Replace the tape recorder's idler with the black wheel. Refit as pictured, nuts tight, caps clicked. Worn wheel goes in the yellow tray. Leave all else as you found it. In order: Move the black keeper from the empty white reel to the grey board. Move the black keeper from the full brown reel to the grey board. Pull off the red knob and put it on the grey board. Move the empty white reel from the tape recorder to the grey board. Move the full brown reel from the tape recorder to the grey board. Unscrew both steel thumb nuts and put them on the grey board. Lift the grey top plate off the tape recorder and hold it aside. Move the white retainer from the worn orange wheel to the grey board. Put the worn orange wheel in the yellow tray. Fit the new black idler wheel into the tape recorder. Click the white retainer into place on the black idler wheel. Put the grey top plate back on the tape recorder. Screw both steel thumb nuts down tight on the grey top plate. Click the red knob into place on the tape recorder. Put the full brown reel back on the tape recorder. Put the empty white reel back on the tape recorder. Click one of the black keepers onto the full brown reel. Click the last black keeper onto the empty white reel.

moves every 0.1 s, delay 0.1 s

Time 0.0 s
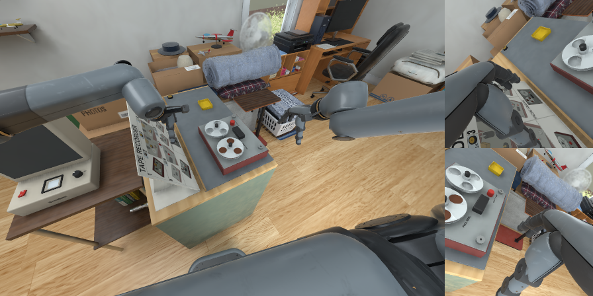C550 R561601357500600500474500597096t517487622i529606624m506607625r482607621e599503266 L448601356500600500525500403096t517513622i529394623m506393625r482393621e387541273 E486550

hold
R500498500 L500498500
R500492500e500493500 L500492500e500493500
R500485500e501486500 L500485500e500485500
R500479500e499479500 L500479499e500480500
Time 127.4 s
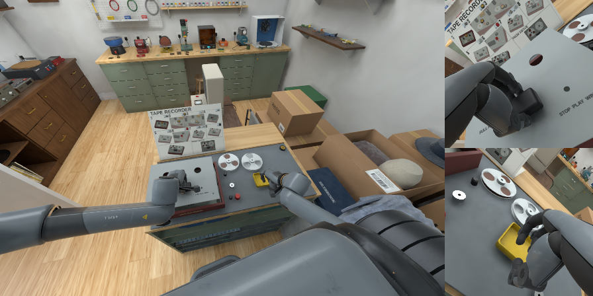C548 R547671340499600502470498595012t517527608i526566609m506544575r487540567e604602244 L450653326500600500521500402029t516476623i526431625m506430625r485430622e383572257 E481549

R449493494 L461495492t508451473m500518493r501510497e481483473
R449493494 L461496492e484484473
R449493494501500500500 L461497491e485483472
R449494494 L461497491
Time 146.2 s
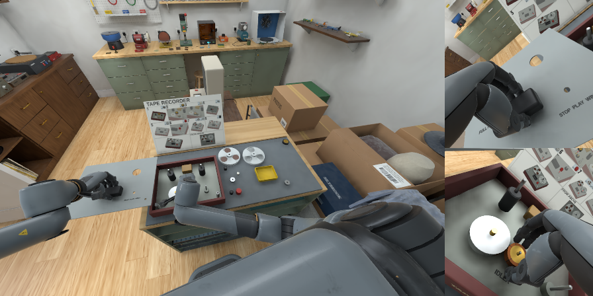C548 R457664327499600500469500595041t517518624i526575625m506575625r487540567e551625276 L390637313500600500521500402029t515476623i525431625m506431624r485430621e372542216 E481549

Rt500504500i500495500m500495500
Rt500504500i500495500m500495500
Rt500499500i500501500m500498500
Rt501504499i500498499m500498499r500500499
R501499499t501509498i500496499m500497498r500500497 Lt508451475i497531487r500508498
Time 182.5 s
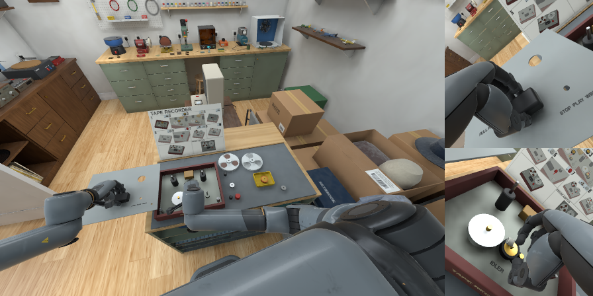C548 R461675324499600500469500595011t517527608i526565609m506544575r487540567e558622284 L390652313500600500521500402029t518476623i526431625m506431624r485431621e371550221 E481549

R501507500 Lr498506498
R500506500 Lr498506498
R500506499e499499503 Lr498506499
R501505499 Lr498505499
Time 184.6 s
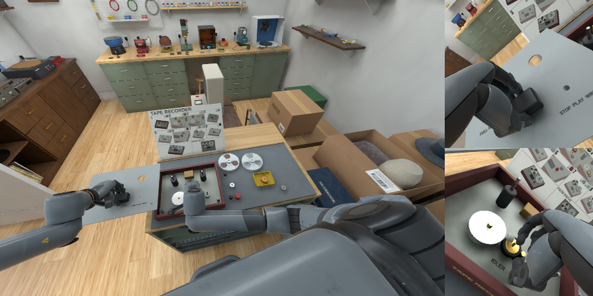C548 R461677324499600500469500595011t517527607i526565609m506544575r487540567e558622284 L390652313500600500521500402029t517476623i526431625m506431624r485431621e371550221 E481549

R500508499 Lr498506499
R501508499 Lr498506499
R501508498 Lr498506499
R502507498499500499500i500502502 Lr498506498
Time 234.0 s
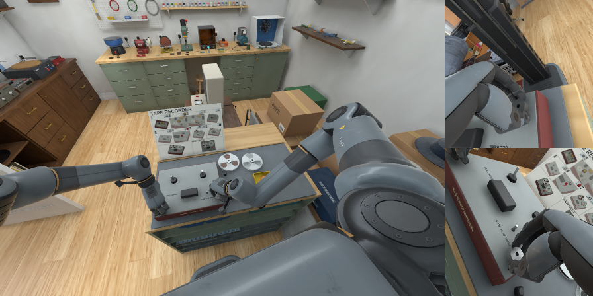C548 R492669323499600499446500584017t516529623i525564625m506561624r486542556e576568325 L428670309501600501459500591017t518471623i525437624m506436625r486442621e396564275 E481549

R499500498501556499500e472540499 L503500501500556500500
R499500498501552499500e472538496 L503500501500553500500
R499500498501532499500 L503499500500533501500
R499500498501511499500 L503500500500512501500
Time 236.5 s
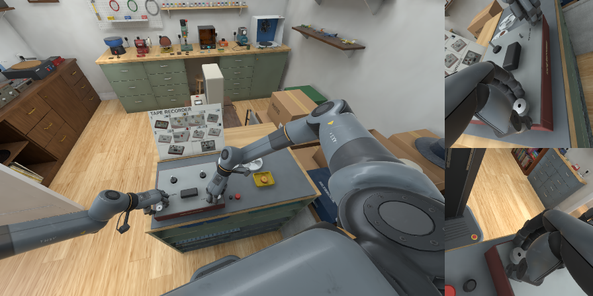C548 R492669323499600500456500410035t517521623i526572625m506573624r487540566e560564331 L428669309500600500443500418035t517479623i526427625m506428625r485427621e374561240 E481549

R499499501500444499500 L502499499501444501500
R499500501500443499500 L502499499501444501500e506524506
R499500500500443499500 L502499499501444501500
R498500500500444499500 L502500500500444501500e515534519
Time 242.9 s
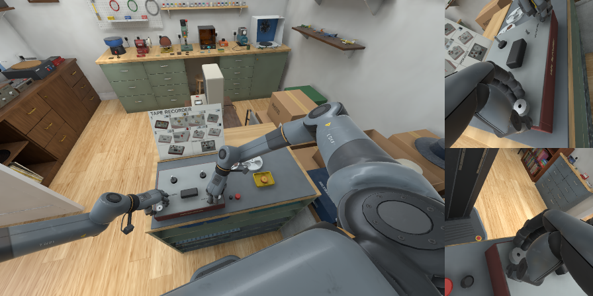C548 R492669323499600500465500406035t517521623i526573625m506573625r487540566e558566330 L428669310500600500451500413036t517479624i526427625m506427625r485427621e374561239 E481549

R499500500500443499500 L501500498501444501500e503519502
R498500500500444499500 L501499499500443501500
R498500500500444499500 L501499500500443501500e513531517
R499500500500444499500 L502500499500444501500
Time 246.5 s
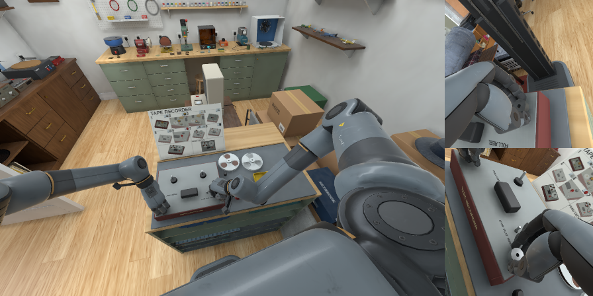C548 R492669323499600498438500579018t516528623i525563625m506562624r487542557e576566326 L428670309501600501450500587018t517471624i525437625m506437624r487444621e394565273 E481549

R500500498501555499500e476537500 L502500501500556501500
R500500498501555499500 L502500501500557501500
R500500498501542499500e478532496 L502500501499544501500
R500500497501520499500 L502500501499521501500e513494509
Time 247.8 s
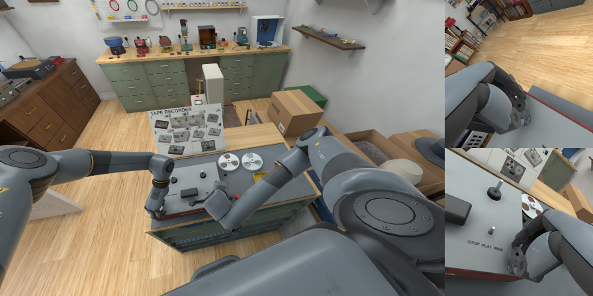C548 R492669323499600500507501600021t517527623i525565626m506564624r487542557e568579324 L428670309501600500522500598022t517473624i525434626m506435625r486442621e404562282 E481549

R499500499500446500500t500493500i501509499m500508500r500499504 L499501500501447500500t500507500i501492499m500493500r499489500
R499500499500443500500t500495500i501507499r500498506e522462501 L499501499500445500500t500505500i501492499r499486500
R500500499500442501500m500506500r500498507 L499500499500444499500i501493499
R499499499499442501500i500501500r500499505e512472499 L499500499500443499500i500498500
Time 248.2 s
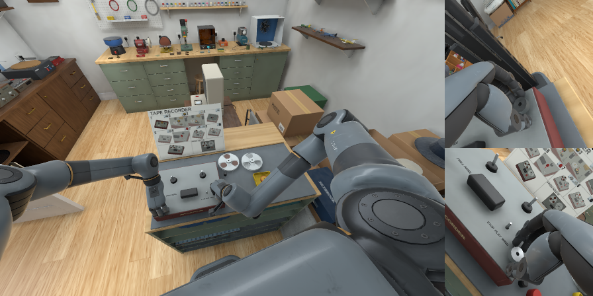C548 R491669323500600500433500575034t517521623i526573625m506571625r487541561e576564325 L428670309500600500445500583035t517478624i526426625m506428625r485430621e392565271 E481549

R500500499499442500500r500500504 L499500498500444500500i500502500
R501500499500442500500 L499500499501444500500e471493462
R502500499499442500500 L500500499501444499500
R502500501499443499500 L500500498501444499500
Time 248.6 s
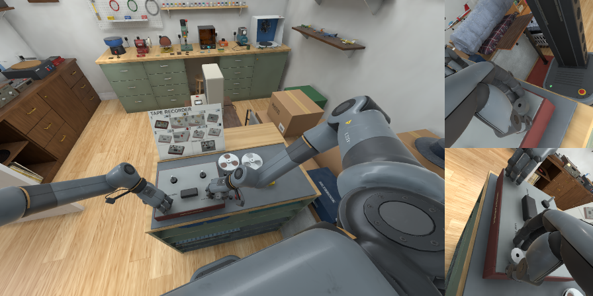C548 R492669323500600500400500498036t517521623i526573625m506573625r487540566e579561325 L428670310499600500401499512035t517479624i526427625m506428625r485427621e380563255 E481549

R501500501500443499500 L500500499501443500500
R500500500500442500500 L500499499501443500500
R499500500499442500500 L500499499501444500500
R499500500499442499500 L501499499501444500500
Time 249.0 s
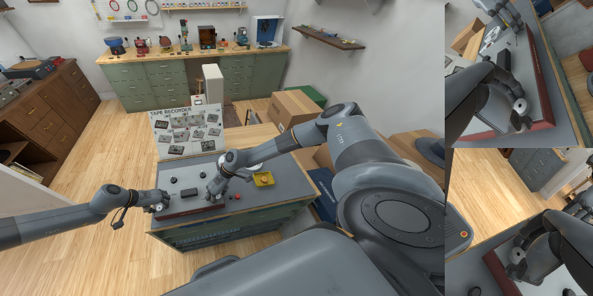C548 R492669323499600500436500423036t517521623i526573625m506573625r487540566e566566329 L427670310499600500426499432035t517479624i526427625m506428625r485427621e374560241 E481549

R499500500500443499500e447500511 L502500499501444500500
R499500500500443499500 L502500498501444500500
R499500500500442499500 L502499498501444501500
R499500500500442499500 L501500498500444501500e510529513
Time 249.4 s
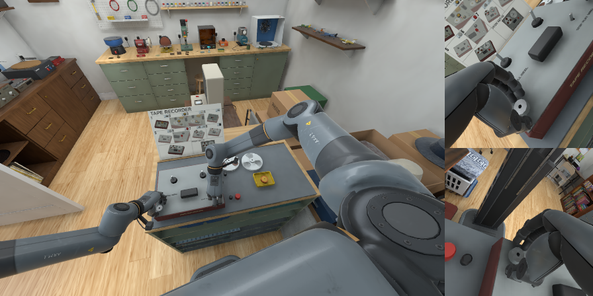C548 R492669323499600500517500401036t517521623i526573625m506573625r487540566e545566331 L427669309501600500503500400035t517479624i526427625m506428625r485427621e375566240 E481549

R499499500501443499500 L502500499500444501500
R499499501501446499500 L503499500500448502500e518533521
R500500501500466499500 L503499499500468502500
R500500500500488499500
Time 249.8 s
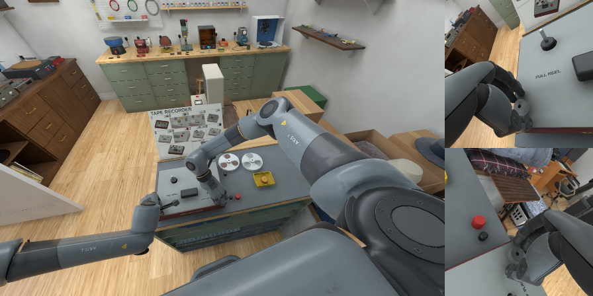C548 R491669323499600500582501443036t517521623i526573625m506573625r487540566e531562330 L428669309501600500573499431035t517479624i526427625m506428625r485427621e381578247 E481549

hold
L501499499500500501500
hold
L501500500
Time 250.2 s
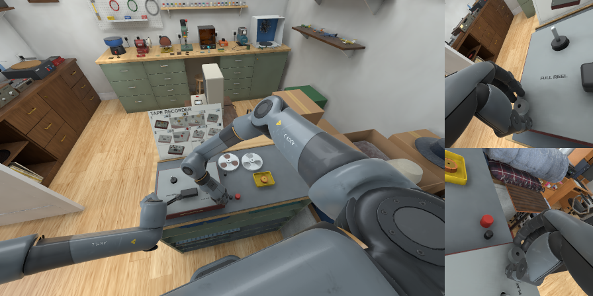C548 R492669323500600500584500446036t517521623i526573625m506573624r487540566e530562330 L428669309499600500576501435035t517479624i526427625m506428625r485427621e381579248 E481549

hold
hold
Rt500505500i500495500m500495500 Lt500495500i500505500m500505500r500505500
L500500500500501500500
R500499500500501500500i499495500m500495500 L500500500500502500500t500495500i500505500m500505500r500505500
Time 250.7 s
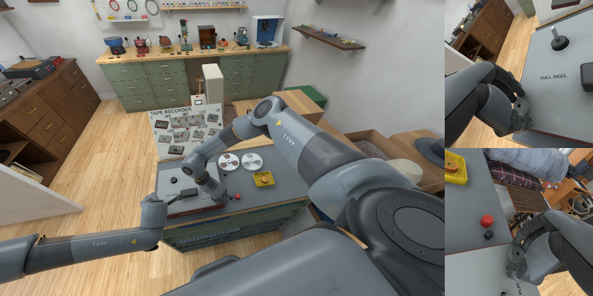C548 R492669323500600500584500446029t517524623i526570625m506569625r487540566e530562330 L428669309499600500575501434028t517476624i526431625m506431625r485430621e381579248 E481549

R500500500500502500500t500504500i499494500m500495500 Lt500496500i500505500m500505500r501506500
Rt500503500m500495500 L500500500500501499500t500496500i500505500m500505500r500506500
R500500500500501500500t500504500i499494500m500495500 L500500500500501500500t500496500i500505500m500505500r501506500
R500499500500501500500t500504500i500499500m500495500 L500500500500501500500t500496500i500505500m500500499r501506500
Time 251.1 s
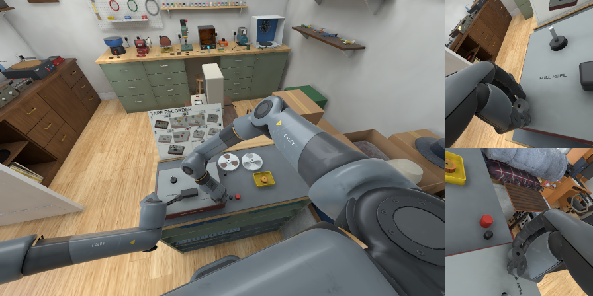C548 R492669323500600500583500444021t517527624i525565625m506564625r487540566e530563330 L428669309499600500574500433020t517472624i525435625m506435625r486437621e381578247 E481549

R500500500500505500500t499500500i500498500m500499500 L500500500500505500500t500498499i500501499m500501499
R500500500500523500500t500504499i500496499m500498499r500500499 L500500500500523500500t500495499i500503499m500503499e491484493
R500500500500542500500t501508498i500494498m500496498r500500497 L500500500500542500500t500492497i500504498m500504499
R500500500500551500500t501507498m500496498 L499500500500552499500t500493498e485468482
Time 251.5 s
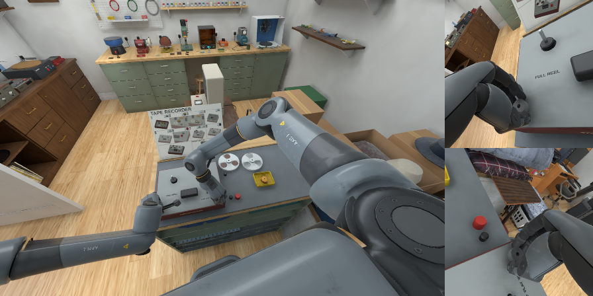C548 R492669323501600500560500420019t516528623i525564625m506564625r487540565e536565331 L428669309499600500547500412018t517471624i525437624m506436625r486441621e377572244 E481549

R500500500500555501500r500500497 L499500500500555499500t500492498
R500500500500556501500t501507498m500496498r500500497e547500499 L498500500500556499500t500491498
R500499500500556501500t502509498m500496498 L498500500500557499500
R501500500500556501500i500495499r500500497 L498500501500557500500t500490497
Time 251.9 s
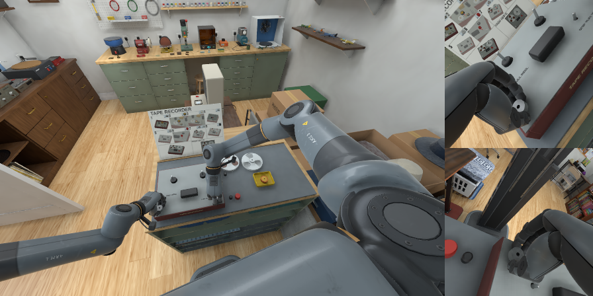C548 R492669323501600500479501402018t516528623i525563625m506563624r487540561e556566331 L428669309499600500465500406017t517471623i525437624m506436624r486441621e373561239 E481549

R501500500500556501500r500500497 L498500501500557500500i500503499
R500499500500556501500 L498500502499557500500
R500499500500556501500r500501498 L499500502499557499500t500491498i500504499m500503499
R501500500500556501500 L499500503499556499500
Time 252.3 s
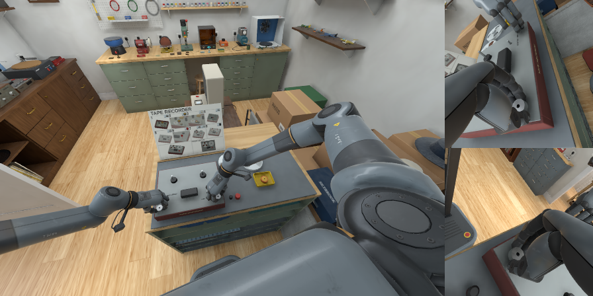C548 R492669323501600500412501452018t517529623i525563625m506563624r487541559e575564326 L428670309500600501406500466017t518470623i525437624m506436624r486441621e376562247 E481549

R500499499500556501500 L500500503500556500500
R499499499500555501500r500501499 L500500503500557500500
R499499499501555501500e493494504 L501500503499557500500
R500499499501556500500 L501500503499557501500
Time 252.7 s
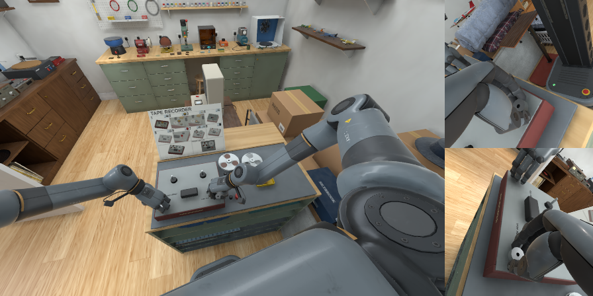C548 R491669323499600499406500535018t517528623i525562625m506562624r487542557e577559326 L427670309501600501413500549017t518470623i525437624m506436624r486441621e386565264 E481549

R500500499501556499500e496525499 L502500502500556501500
R500500498501555499500 L503500502500556500500
R500499498501555499500e483537499 L503500502500557500500
R500500498501556499500e474540498 L503500501500557501500
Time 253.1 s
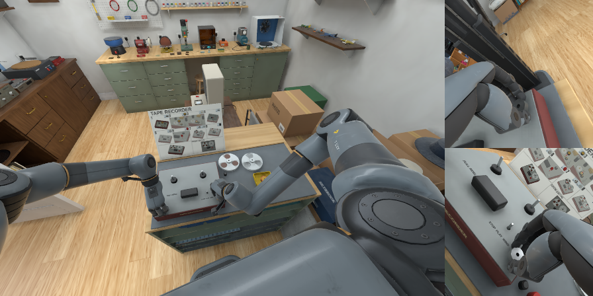C548 R492669323499600499465501594018t517528623i525563625m506562624r487542557e573572325 L428670309502600501480499598017t518470623i525437624m506436624r486441621e399564278 E481549

R499500498501552499500 L503499501500553501500
R500499498501532499500e482524496 L503499501499533501500t498492498
L503500500499512501500
L502500500500502500500
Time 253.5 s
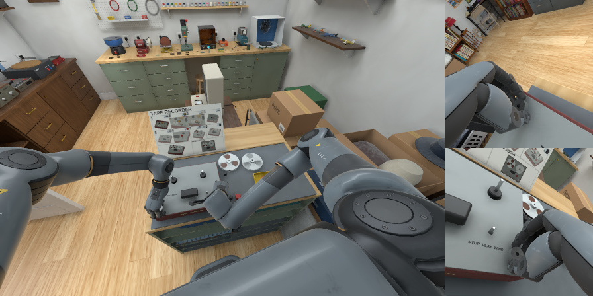C548 R492670323499600499515501599018t517529623i525563625m506562624r487542557e566582323 L428670309500600500530500595017t517470623i525436624m506436625r486441621e406561283 E481549

hold
Rt501507498i500496498m500498499r500501499 Lt499494498i500503499m500503499
Rt500502500i500498500m500499500r500500499 Lt500498500i500501500m500501500
R499499499500499500500t500499500i500501500m500501500r500499500 L502500500500499500500t500501500i500499500m500499500r500499500
Rt500498500i500501500m500501500r500499501 Lt500501500i500499500m500499500r500498500
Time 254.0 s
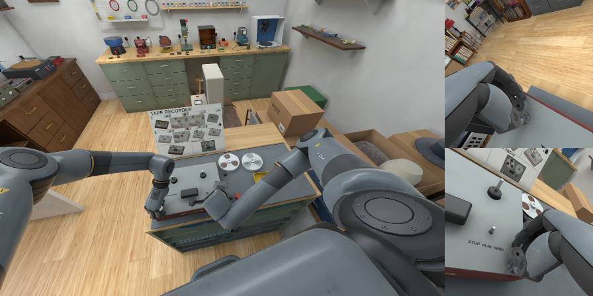C548 R492670323500600500515500599019t517528623i525564625m506563624r486543556e566582323 L428670309501600500530500595018t517470623i525436624m506435625r486441621e406561283 E481549

R500500499500495500500t500498500i500502500m500502500 L502500500500495500500t500502500i500498500m500498500r500497500
R500500500500476500500t500497500i500502500m500502500 L501500499501476500500t500503500i500498500m500498500r500497500
R500500500500456501500t500494500i501507500m500506500r500500501e521468505 L500500499501456500500t500506500i501495500m500494500r499493500
R500500500500447501500m500507500r500499505 L499500500500447500500t500506500i501493500r499488500
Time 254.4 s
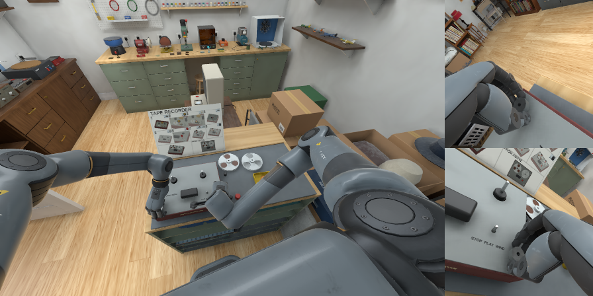C548 R491670323500600500489500599024t517526623i525567625m506566624r487542557e570575325 L428670309500600501504499600024t517473623i525433625m506433625r486438621e401564280 E481549

R500499500500444500500r500498506e523462501 L499500500500445499500t500505500r499490500
R501499500500443500500r500499506 L499500500501444499500i500498500
R501500499499443500500r500500505e513472499 L499500499501444500500
R502500500499443500500 L499500499500443500500e469496463
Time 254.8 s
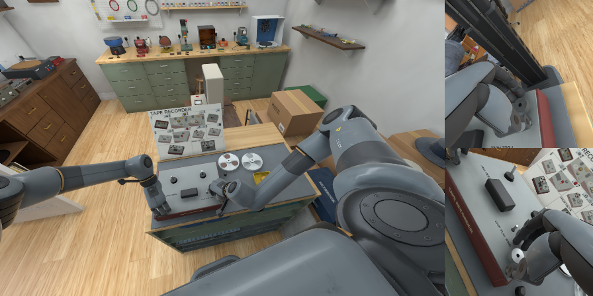C548 R491669323500600501418499558035t517521623i526573625m506572624r487540564e577561325 L428670310500600501428499570035t517478623i526427625m506428625r485427621e388566267 E481549

R502499501499444500500r500500502 L499500499500443499500
R502500501499444500500 L499500499501444499500
R502501501499443499500 L499500499501444500500
R501500501499443499500 L500500499501444500500
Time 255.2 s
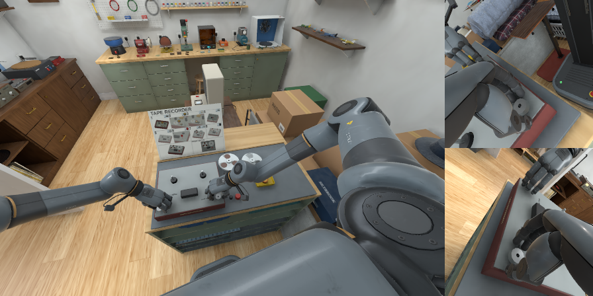C548 R492669323500600500403500476035t517521623i526573625m506572624r487540566e577562325 L428670310500600500400500491034t517479623i526427625m506428625r485427621e377563249 E481549

R499499501499444500500 L500500499501444500500
R499499501499444500500 L500500499501444500500
R499500501499443499500 L501500500501444500500
R499500502500444499500 L501499500501444500500
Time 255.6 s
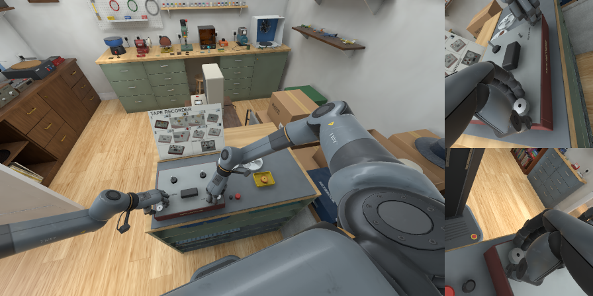C548 R492669323500600500455500411035t517521623i526573625m506572624r487540566e560565330 L428670310500600500442500419034t517479623i526428625m506428625r485427621e374560241 E481549

R499500501500444499500 L501499499501444501500
R499499500500444499500e449496503 L501500498501444501500
R499499500500443499500 L501500498501444501500
R499500500500443499500 L502500499500444501500
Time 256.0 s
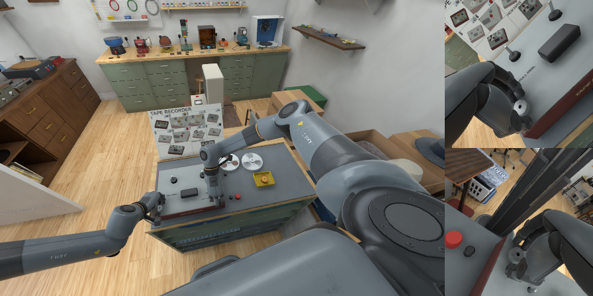C548 R492669323499600500538500408035t517521623i526573625m506572624r487540566e539565331 L427670309501600500524500403035t517479623i526428625m506428625r485427621e376568243 E481549

R499500500501448499500 L502500499500448501500e518534520
R499499500501467499500 L502499499500468502500
L502499499500489502500
R500500500
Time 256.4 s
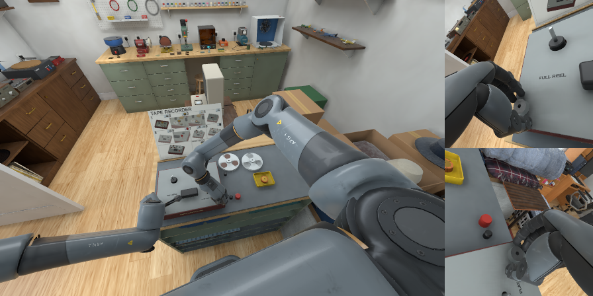C548 R492669323500600500584500446035t517521623i526573625m506572624r487540566e529562330 L428669309500600500575500434035t517479623i526428625m506428625r485427621e381577248 E481549

R500500500500500500500
hold
Rt500502500i500496499m500498500 Lt500497500i500502500m500503500r500503500
Rt500504500i499493499m500495500 Lt500495500i500504500m500506500r501506500
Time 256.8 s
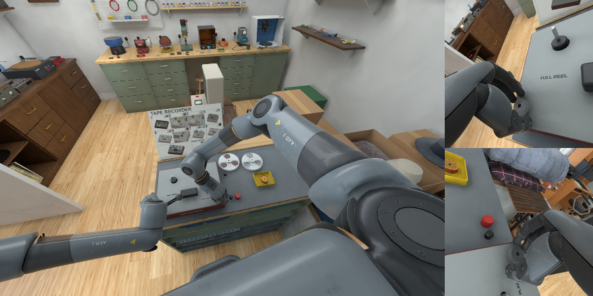C548 R492669323500600500585500447035t517521623i526572625m506572624r487540566e529562330 L428669309499600500576501434034t517478623i526428624m506428625r485428621e381577249 E481549

R500500500500501500500 L501500500500501500500i500504500
R500500500500502500500t499504500m500495500 L501500500500502500500t500496500i500504500m500506499r501506500
Rt499503500i500497500m500495500 Lt500497500i500504500m500506499r501506500
R501500500500501500500t500503500i500497500m500495500 L500500500500501500500t500497500i500504500m500505500r501506500
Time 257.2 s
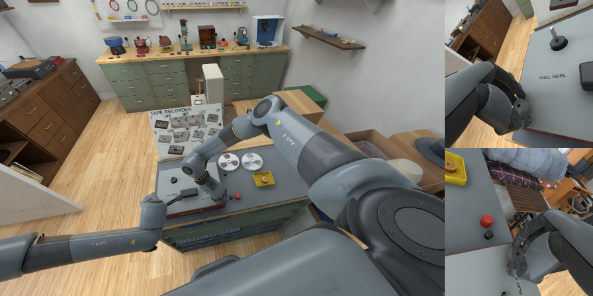C548 R492669323500600500584500445024t517526623i525566624m506566624r487540566e529562330 L428669309499600500574501433023t517473623i525433625m506435624r486435621e381577249 E481549

R501500500500501500500t500504500i500499500m500495500 Lt500497500i500504500m500499500r501506500
R500500500500502500500t500504500i500502500m500495500 L501500500499502500500t500497500i500505500m500499500r501506500
R500500500500505500500t500501500i500500501m500499500 L501500499499505500500t500499500i500501500m500502500r500502500
R500500500500522500500t501504499i500497500m500498499r500500499 L500500500500522500500t500496499i500502499m500505499
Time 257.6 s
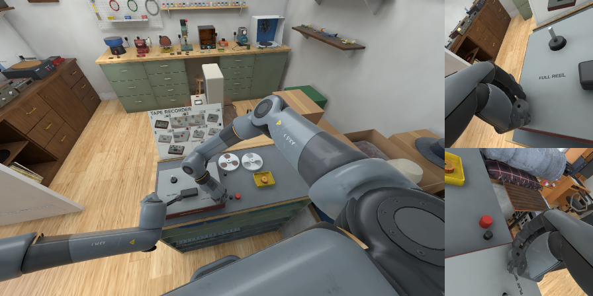C548 R492669323501600500581500442021t516528624i525566625m506563625r487540566e530562330 L428669309499600500572500430020t517471624i525435625m506435625r486442621e380577248 E481549

R500500500500541500500t501506498i500496499m500497498r500500497 L500500500500541499500t500495499i500503499e486473486
R501500500500552500500t501505499 L500500500500552499500t500493498i500504499
R501500500500555501500t501506499r500500497e542503502 L500500500500556499500t500492498
R502500500500556501500t501507498i500497499m500496498r500500497 L500500500500557499500t500491498
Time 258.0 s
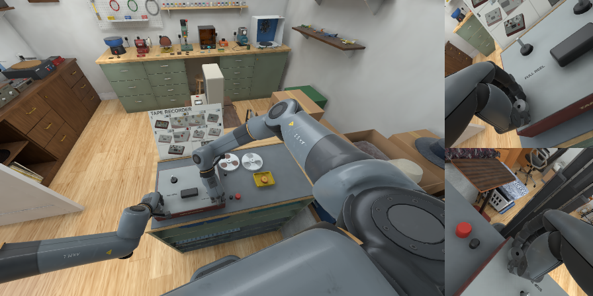C548 R492669323501600500523500403019t517528623i525565624m506563624r487540563e545565332 L428670309499600500507500400018t517471623i525437624m506437625r486441621e375565242 E481549

R501500500500557501500t501508498 L499500500500557499500i500503499
R501500500500557501500t501509497i500496499m500496498r500500497 L499499500500556499500
R501499500499557501500t501509498r500500497 L499500501500556500500
R501499499499556501500t501509498m500495498 L500500501500556500500
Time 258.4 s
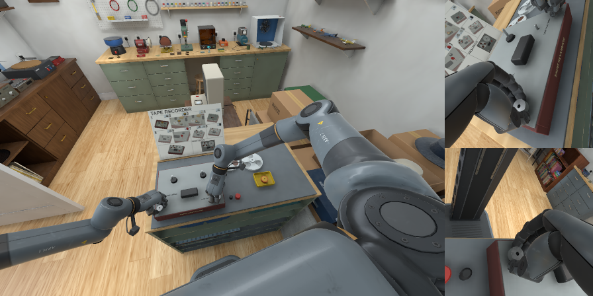C548 R492669323501600500441500419019t516529623i525564624m506563624r487540560e566565329 L428670309499600501429500429017t517471623i525437624m506437625r486441621e374561241 E481549

R501499499500556501500r500501498 L500500501499557500500e510509525
R501499499500557501500 L500500502499557499500
R500499498500557501500 L500500502499556499500
R499499498500556501500t502509498r500501499 L501500502499556500500
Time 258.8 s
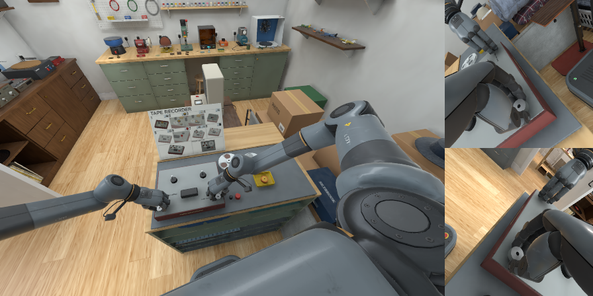C548 R492669323500600499400500492019t516529623i525564624m506563624r487541558e578560325 L428670309500600501400500507017t517471623i525436624m506437625r486441621e379565254 E481549

R499499499500556501500e495495503 L501500502500557500500
R500499499501557500500 L501500502500557500500
R500499498501557499500e489520502 L502500502500557501500e534498540
R500499498501556500500e483529502 L502500502499557501500
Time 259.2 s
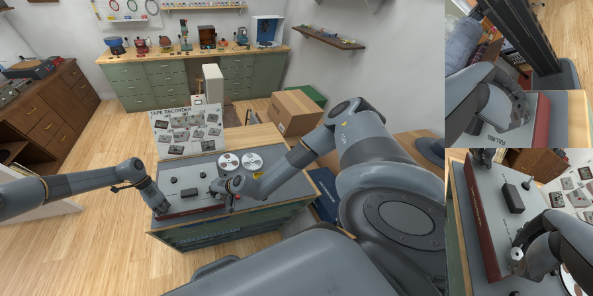C548 R492669323499600499429500571019t516528623i525564624m506562624r487542557e575563326 L428670309501600501441499581017t518471623i525436624m506437625r486441621e392566271 E481549

R499499499501556500500 L502500502499556501500
R499499499501556499500e475539499 L502499501500556500500
R499499498501552499500 L502499501500553500500
R499499498501533499500e482523497 L502500501500533501500
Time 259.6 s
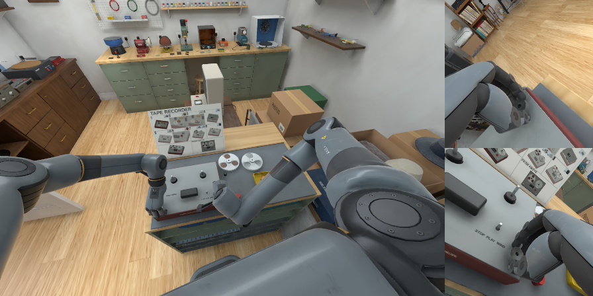C548 R492669323499600499505501600018t516528623i525564624m506562624r487542557e566579325 L428670309501600500520499598017t518470623i525436624m506436625r486441621e403562281 E481549

L502499501500512501500
hold
hold
R499499499500500500500
hold
